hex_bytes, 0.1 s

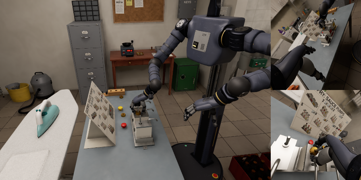R 7 660 963, 0 100 0, -98 0 17, 32, tips 17 25 124, 23 72 125, 6 71 125, -10 40 64, -21 39 58. L 279 480 630, 0 100 0, 86 0 -51, 96, tips 15 12 123, 21 -106 124, 4 -106 125, -13 -107 122, -28 -104 102. Base. Camera 807, -1 46 89, 100 2 0

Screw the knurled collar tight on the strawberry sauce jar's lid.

7FB8007F87F97F875A8E180080080080680D805800800800800800800800800800800800800800800800000800800800800800800800800800800800800800800800800800800
